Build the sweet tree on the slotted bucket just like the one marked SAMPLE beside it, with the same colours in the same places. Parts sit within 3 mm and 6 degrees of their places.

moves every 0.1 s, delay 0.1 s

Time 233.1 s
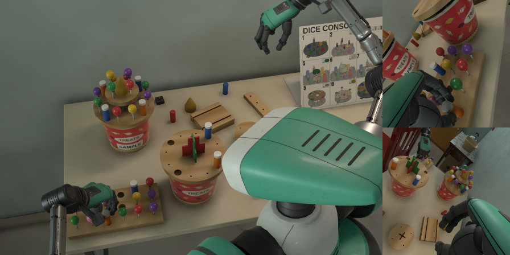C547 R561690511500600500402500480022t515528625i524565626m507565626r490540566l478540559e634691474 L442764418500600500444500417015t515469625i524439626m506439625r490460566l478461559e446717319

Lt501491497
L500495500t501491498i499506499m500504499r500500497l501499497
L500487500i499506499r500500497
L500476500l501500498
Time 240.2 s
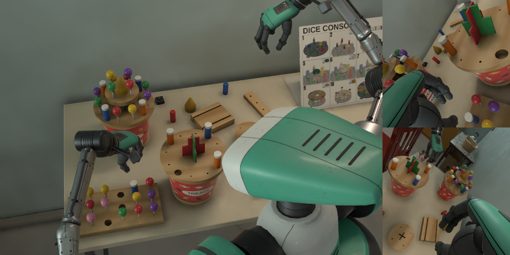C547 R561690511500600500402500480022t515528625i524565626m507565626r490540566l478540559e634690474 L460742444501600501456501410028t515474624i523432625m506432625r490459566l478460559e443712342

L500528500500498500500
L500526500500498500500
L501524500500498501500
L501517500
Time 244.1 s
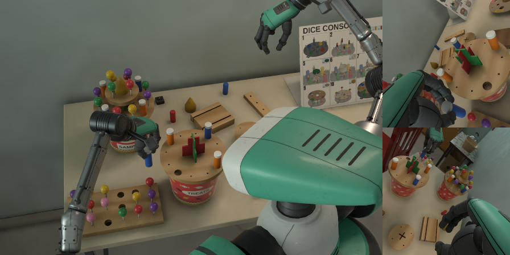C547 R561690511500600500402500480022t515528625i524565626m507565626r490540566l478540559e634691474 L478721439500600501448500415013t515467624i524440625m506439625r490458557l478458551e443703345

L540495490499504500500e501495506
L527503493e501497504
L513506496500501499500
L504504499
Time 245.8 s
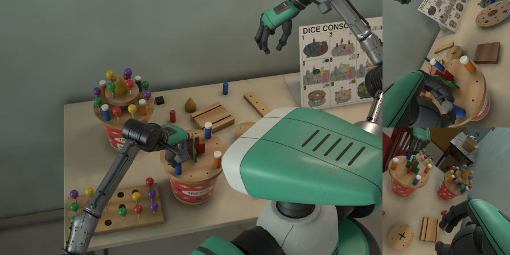C547 R561690511500600500402500480022t515528625i524565626m507565626r490540566l478540559e634691474 L492725435501600502444502417013t515467624i524440625m506439625r490458557l478458551e443705344

L500505499
L500504500
L500504500
L501503500
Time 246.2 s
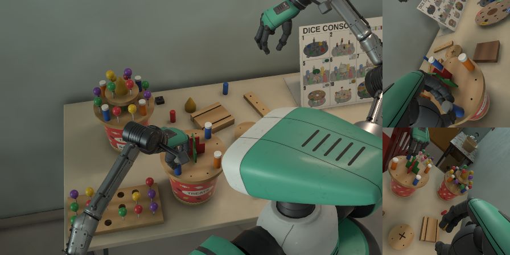C547 R561690511500600500402500480022t515528625i524565626m507565626r490540566l478540559e634691474 L492727435501600502444502417013t515467624i524440625m506439625r490458557l478458551e443706344

hold
L500501499
L500500500
hold
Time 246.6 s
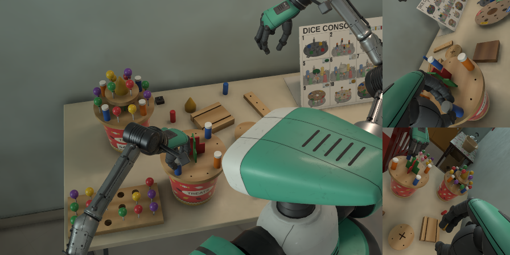C547 R561690511500600500402500480022t515528625i524565626m507565626r490540566l478540559e634691474 L492727435501600502444502417012t515467624i524440625m506439625r490458557l478458551e443706343

hold
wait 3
Lt501491497i499505498m500504498r500499499
Lt500498500i500501500m500501500r500499500
Lt500501500i500499500m500499500r500501500
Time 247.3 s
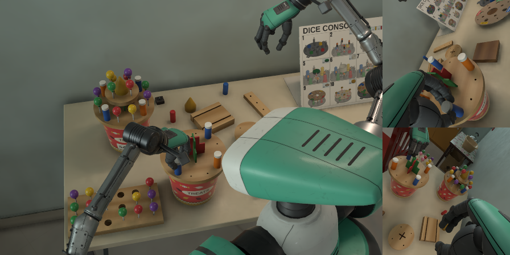C547 R561690511500600500402500480022t515528625i524565626m507565626r490540566l478540559e634691474 L493727435501600502444502417014t515468624i524440625m506439625r490457556l478458551e443706344

Lt500501500i500498500m500498500r500501500
Lt500502500i500498500m500498500
Lt500502500i500497500m500497500
Lt500507500i500493500m500494500r500501502l500501501
Lt500507500i500492500m500493500r500501504l500501503
Ll500501503
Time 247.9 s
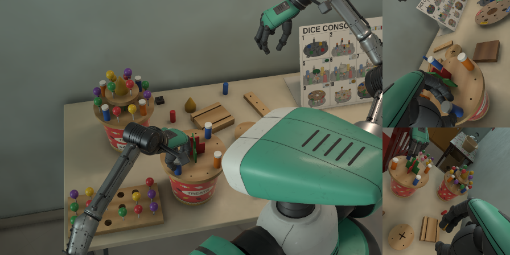C547 R561690511500600500402500480022t515528625i524565626m507565626r490540566l478540559e634691474 L493727435501600502444502417025t515473624i524434625m506433625r490459558l478459552e443706344

Lr500500506l501501506
Li499499500
Lr500500504l501501504
Lr500500502
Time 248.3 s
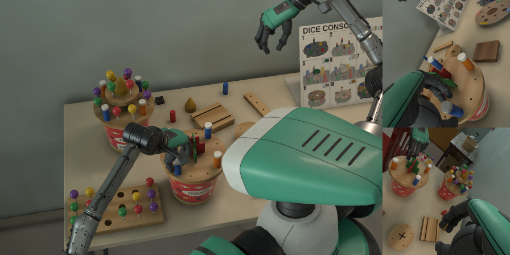C547 R561690511500600500402500480022t515528625i524565626m507565626r490540566l478540559e634691474 L493727435501600502444502417033t515477624i524429625m506429625r490459564l479460558e443706344

hold
L500496499r500500501
L500487499
L498477500500499500500
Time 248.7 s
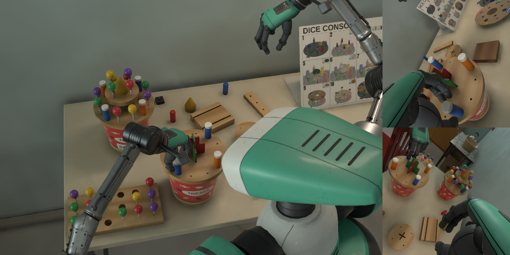C547 R561690511500600500402500480022t515528625i524565626m507565626r490540566l478540559e634691474 L492726435501600502444502417033t515477624i523429625m506429625r490460566l479461559e443706344

L494469501500497500500
L486473502500495500500
L474496504500494500500
L463522505499494500500
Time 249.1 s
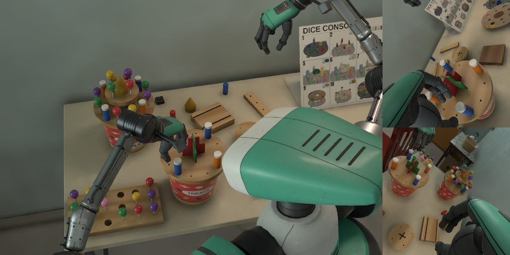C547 R561690511500600500402500480022t515528625i524565626m507565626r490540566l478540559e634691474 L487717436501600502449503414033t515477624i523429625m506429625r490460566l479461559e443702344

L458537503499494500500
L459538499499494501500e499513477
L461538492500494501500
L464538486500493501500
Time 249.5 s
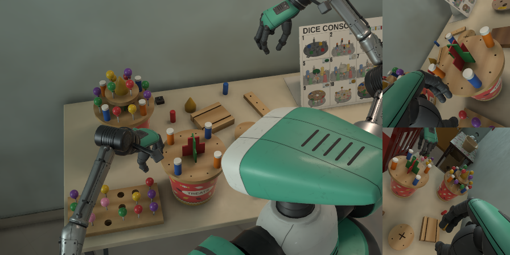C547 R561690511500600500402500480022t515528625i524565626m507565626r490540566l478540559e634690474 L471732435500600501456501410033t515477624i523429625m506429625r490460566l479461559e443708336

L467539479500494500500
L470537475500494500500
L474533473499495500500
L479529475499495501500
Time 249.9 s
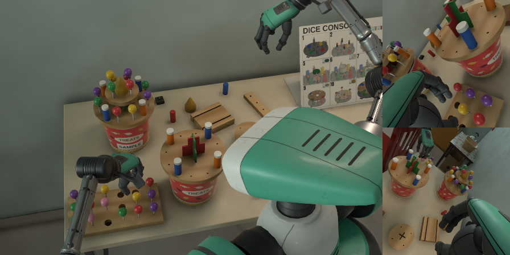C547 R561690511500600500402500480022t515528625i524565626m507565626r490540566l478540559e634690474 L458747426500600501464501407033t515477624i523429625m506429625r490460566l479461559e445712322

L484522481
L489515487500498500500
L494507494
L498502498500499500500
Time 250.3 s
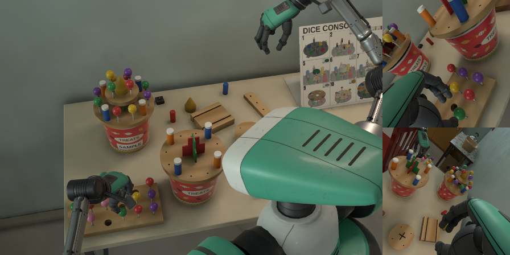C547 R561690511500600500402500480022t515528625i524565626m507565626r490540566l478540559e634690474 L453754420500600500467500406033t515477624i523429625m506429625r490460566l479461559e447713315

hold
hold
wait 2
L500509499
L501518499
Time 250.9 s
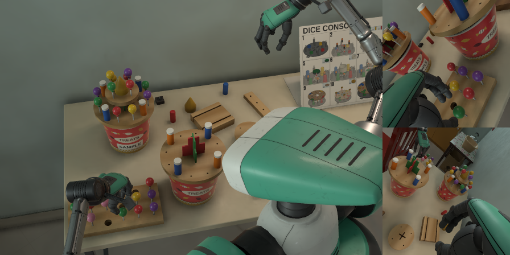C547 R561690511500600500402500480022t515528625i524565626m507565626r490540566l478540559e634690474 L453754420500600500467500405033t515477624i523429625m506429625r490460566l479461559e447713315

L501523499
L501519499
L500512499
hold
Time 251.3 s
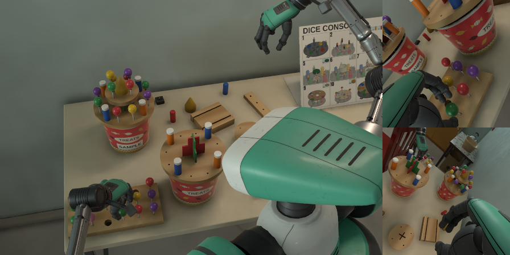C547 R561690511500600500402500480022t515528625i524565626m507565626r490540566l478540559e634690474 L454762420500600500467500406033t515477624i523429625m506429625r490460566l479461559e447715314

L500500500
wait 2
Lt500495500i500505500m500505500
hold
Li500505500m500505500
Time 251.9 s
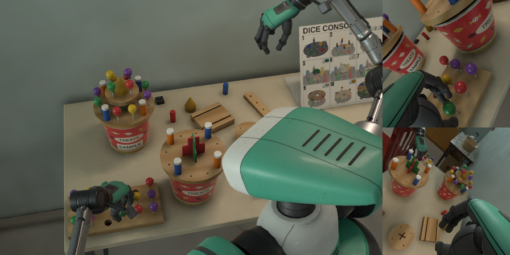C547 R561690511500600500402500480022t515528625i524565626m507565626r490540566l478540559e634690474 L453763419500600500467500405028t515475624i523432625m506432625r490460566l479461559e447715314

Lt500496500i500505500m500505500
Lt500496500
Lt500498500i500501500m500501500
Lt501493498i500503499m500503499r500500498l500500499
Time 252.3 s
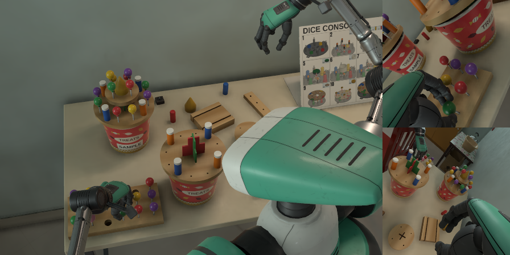C547 R561690511500600500402500480022t515528625i524565626m507565626r490540566l478540559e634690474 L453762419500600500467500405020t515471625i523437626m506436626r490460566l479461559e447715314

Lt501487496i499505498m500505497r500500497l500500497
L500495500t501487496i499506498m500506497
L500486500t501487496i499507498m499508497r500500497l501499497
L500473500r500500497e499492500
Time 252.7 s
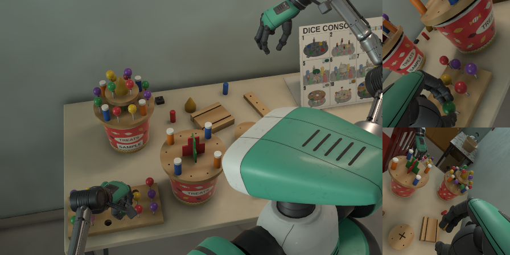C547 R561690511500600500402500480022t515528625i524565626m507565626r490540566l478540559e634690474 L453761420500600500467500405018t515469624i523437625m507437625r490460563l479461556e447715314

L500464499l501499498e498489503
L500454500r500500497l500500498e498488503
L500446500
L504441500r500499497l500500498
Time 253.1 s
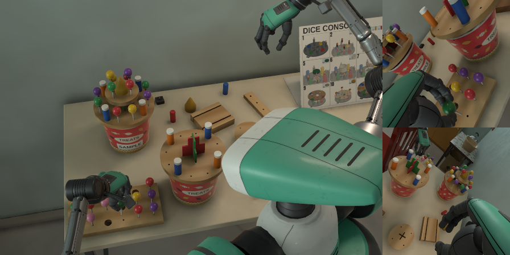C547 R561690511500600500402500480022t515528625i524565626m507565626r490540566l478540559e634690474 L453746420500600500467500405017t515469624i524437625m506437625r490460560l479460554e447710315

L510443499499500500500
L524453500
L540468500t500487496r500499499l500499499
L554483499
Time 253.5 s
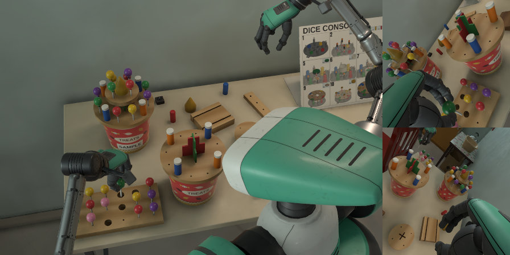C547 R561690511500600500402500480022t515528625i524565626m507565626r490540566l478540559e634690474 L460725420500600500467500405017t515469624i524437625m506437625r490459557l479460552e445706320

L560491499e498490512
L560495502r499499499l500499499
L559496508
L557496516
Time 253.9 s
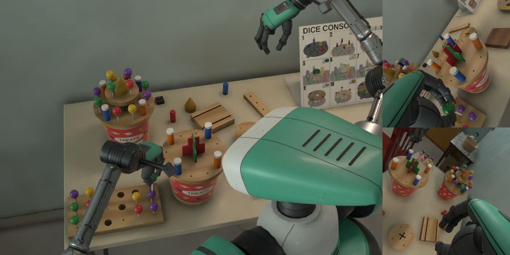C547 R561690511500600500402500480022t515528625i524565626m507565626r490540566l478540559e634690474 L483721420499600500468500405017t515469624i524438625m506437625r490458556l478458551e444703328

L554495524
L548495533e503485558
L541495542e508484560
L535496548e513486559
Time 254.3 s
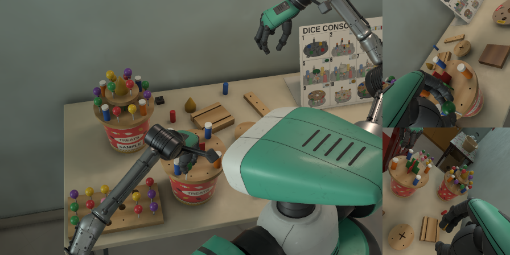C547 R561690511500600500402500480022t515528625i524565626m507565626r490540566l478540559e634690474 L504720431500600499467499405017t515469624i524438625m506437625r490457556l478458551e444697350

L530496552e518490558
L526496552e521489551
L523496549e523492546
L518499540e520495535
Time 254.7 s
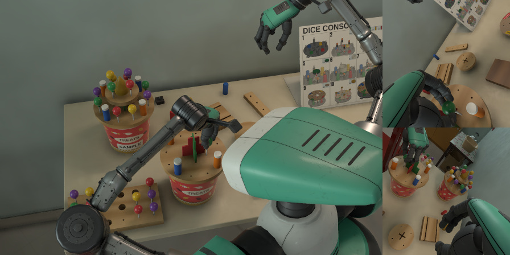C547 R561690511500600500402500480022t515528625i524565626m507565626r490540566l478540559e634691474 L515718452500600499467499405017t515469624i524438625m506437625r490457556l478458551e453693372

L512505527
L505507515
hold
hold
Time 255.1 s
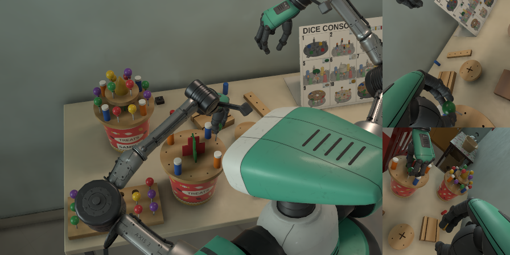C547 R561690511500600500402500480022t515528625i524565626m507565626r490540566l478540559e634690474 L520720462500600499467499405017t515469624i524438625m506437625r490457556l478458551e456693379

hold
hold
hold
L500502499501500498500
L501504498501500496500
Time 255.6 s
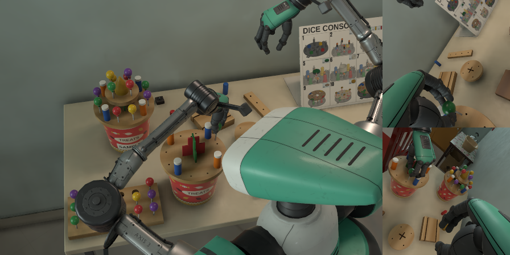C547 R561690511500600500402500480022t515528625i524565626m507565626r490540566l478540559e634690474 L520720462500600500467500405017t515469624i524438625m506437625r490457556l478458551e456693378

L501505497501500495500
L500504497500500496500
L500504498500500497500
L500505500
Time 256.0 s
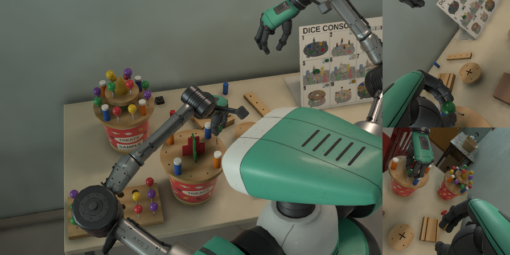C547 R561690511500600500402500480022t515528625i524565626m507565626r490540566l478540559e634691474 L520722461505600501468503405017t515469624i524438625m506437625r490457556l478458551e455696377

L499505502
L499505502
L499505501
L500505500
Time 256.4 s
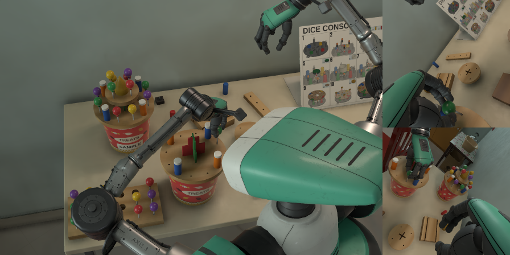C547 R561690511500600500402500480022t515528625i524565626m507565626r490540566l478540559e634690474 L520724461507600501468503405017t515469624i524438625m506437625r490457556l478458551e454698377

L501505499
L501505499
L501503499
hold
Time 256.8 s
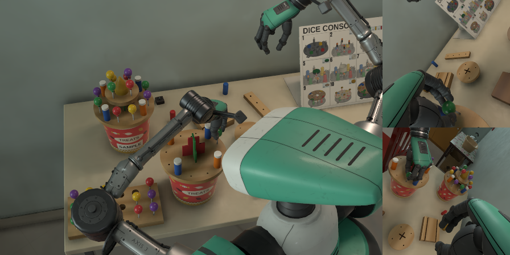C547 R561690511500600500402500480022t515528625i524565626m507565626r490540566l478540559e634690474 L520726461507600501468503405017t515469624i524438625m506437625r490457556l478458551e454698376

L500499500
hold
hold
hold
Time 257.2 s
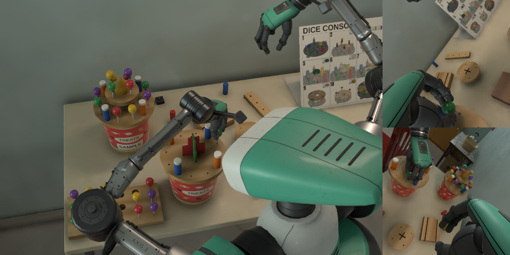C547 R561690511500600500402500480022t515528625i524565626m507565626r490540566l478540559e634691474 L520726461507600501468503405017t515469624i524438625m506437625r490457556l478458551e454698376

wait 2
Lt500492498i499505499m500505498
Lt500498500i500501500m500501500
Lt500501500i500499500m500499500
Lt500501500i500498500m500498500
Lt500501500i500498500m500498500
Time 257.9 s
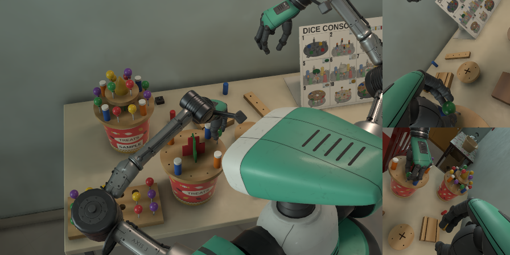C547 R561690511500600500402500480022t515528625i524565626m507565626r490540566l478540559e634690474 L520726461507600501468503405020t515471624i524437625m506436625r490457556l478458551e454698376

Lt500502500i500497500m500497500
Lt500505500i500495500m500495500r500501502l500501501
Li500495500m500495500r501503503l501503503
Lr500502506l500501504
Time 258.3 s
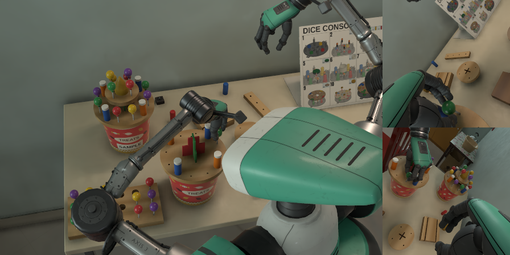C547 R561690511500600500402500480022t515528625i524565626m507565626r490540566l478540559e634690474 L520726461507600501468503405028t515475624i524432625m506431625r490458557l478459551e454698376

Lt500502500i500498500r500501504l500501503
Lm501500500r500500503l501501505
Lr500500502
L500496499r500500502l501500504
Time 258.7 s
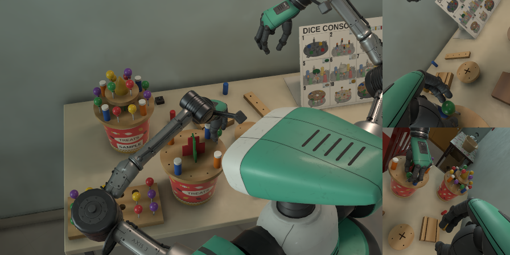C547 R561690511500600500402500480022t515528625i524565626m507565626r490540566l478540559e634690474 L520726461507600501468503405033t515477624i524429625m506429625r490460562l479461557e454698376

L500486499r500500502l500500502
L497477497500501500500r500500502
L488473490500503501500r500500502
L476475481500506501500
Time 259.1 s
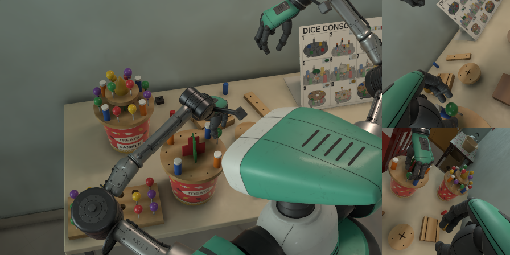C547 R561690511500600500402500480022t515528625i524565626m507565626r490540566l478540559e634690474 L520720461507600501467503406033t515477624i524429625m507430625r490460565l479461560e454696375

L464484472500507501500
L457493466500507501500e480509459
L454498463500507501500e481510454
L453499463499507501500e485511455
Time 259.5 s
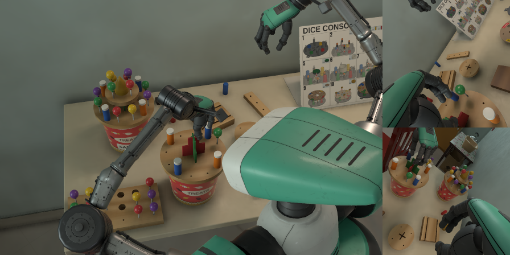C547 R561690511500600500402500480022t515528625i524565626m507565626r490540566l478540559e634691474 L505714449505600501458503409033t515477624i524429625m507430625r490460566l479461560e447699360

L453499463499508501500e488512454
L454499463499508501500
L455501464499507501500
L459506468499507501500
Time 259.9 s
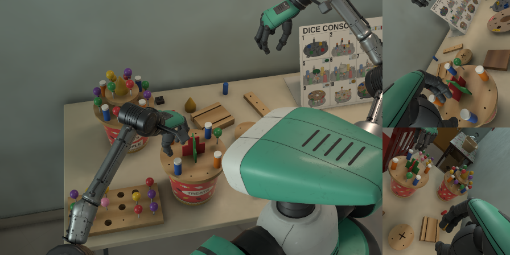C547 R561690511500600500402500480022t515528625i524565626m507565626r490540566l478540559e634691474 L487714434504600501449503414033t515477624i524429625m507430625r490460566l479461560e443703342

L468516475499507501500
L478525482499507502500
L489529490499506501500
L495529496500504501500
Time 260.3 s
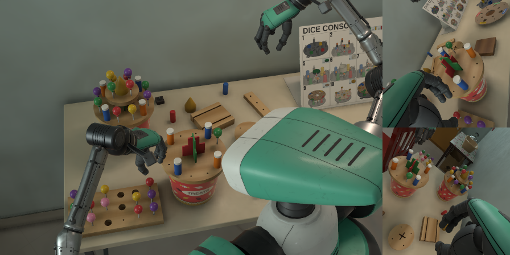C547 R561690511500600500402500480022t515528625i524565626m507565626r490540566l478540559e634691474 L476719425503600500442502418033t515477624i524429625m507430625r490460566l479461560e443707334

L499529499500504501500e501507492
L500528500500504501500
L501528500500503500500
L500529500500503500500
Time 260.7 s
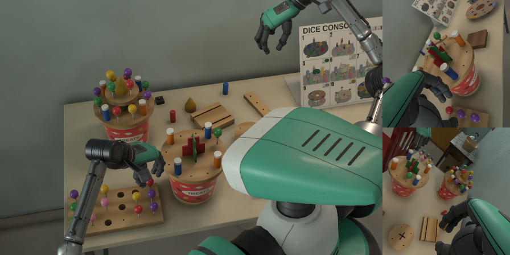C547 R561690511500600500402500480022t515528625i524565626m507565626r490540566l478540559e634690474 L475732424501600500437501422033t515477624i524429625m507430625r490460566l479461560e443712330

L500529499500503501500
L500529499500504501500
L501528500500504501500
L501527500500503500500
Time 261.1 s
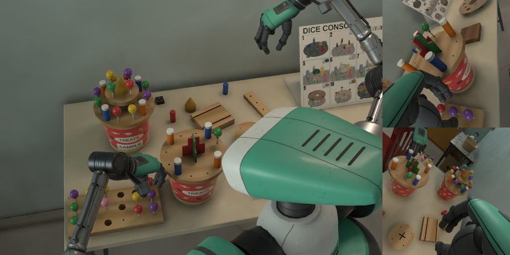C547 R561690511500600500402500480022t515528625i524565626m507565626r490540566l478540559e634690474 L474744424500600500433500425033t515477624i524429625m507430625r490460566l479461560e444716328

L500525500501503500500
L500521500501502500500
hold
L500504500
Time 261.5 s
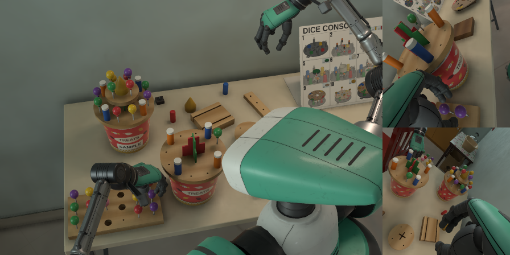C547 R561690511500600500402500480022t515528625i524565626m507565626r490540566l478540559e634690474 L475754424500600500431500428033t515477624i524429625m507430625r490460566l479461560e444719327

hold
hold
L501508499e500499499
L502517499500501500500e500501498
L502522499
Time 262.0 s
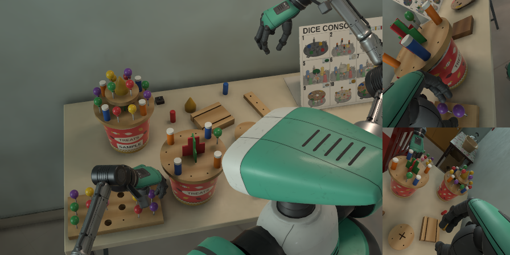C547 R561690511500600500402500480022t515528625i524565626m507565626r490540566l478540559e634691474 L475756424500600500431500428033t515477624i524429625m507430625r490460566l479461560e444719327

L501519499
L501511499
hold
L500500500
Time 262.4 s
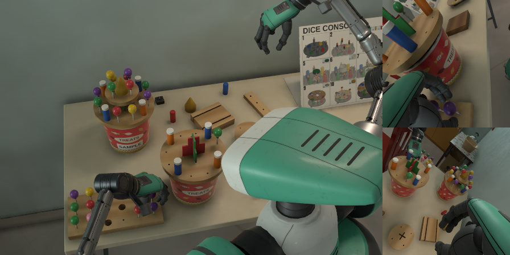C547 R561690511500600500402500480022t515528625i524565626m507565626r490540566l478540559e634691474 L475762424500600500430500428033t515477624i524429625m507430625r490460566l479461560e445720326

hold
hold
Lt500495500i500505500m500505500
hold
Li500505500m500505500
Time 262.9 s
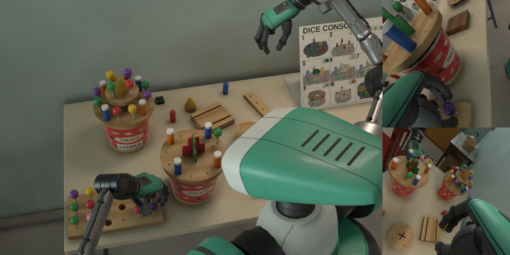C547 R561690511500600500402500480022t515528625i524565626m507565626r490540566l478540559e634691474 L475763424500600500430500428026t515474624i524433625m507433625r490460566l479461560e445720326

Lt500496500i500505500m500505500
hold
Lt500501500i500501500m500501500
Lt501496499i500501499m499502499r500500499l500500499
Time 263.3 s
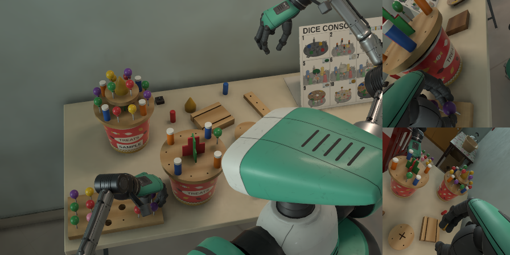C547 R561690511500600500402500480022t515528625i524565626m507565626r490540566l478540559e634691474 L475762424500600500430500428021t515472624i524437626m507437626r490460566l479461560e445720327

Lt501490498i499504499m499504498r500500497l501500498
Lt501487497i499505499m500505498l501500497
Lm500505498r500500497
L500495500t501488497i499508498m500507498r500500497l501500497
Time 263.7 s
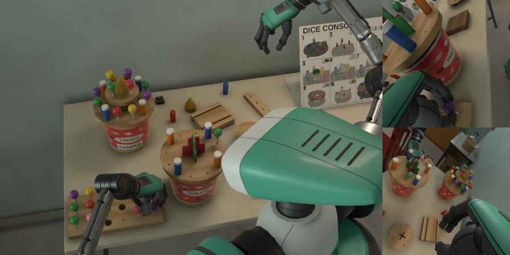C547 R561690511500600500402500480022t515528625i524565626m507565626r490540566l478540559e634691474 L475762424500600500430500428018t515470624i523437625m506437625r490460563l479461557e445720327

L500487500r500500497
L500476500500501501500t500490497i499506498m500506498r500500497l500500498
L500467500500504501500t500492498i499504499m500504499r500499497l500500498
L500458500499508500500t500493498l500499498
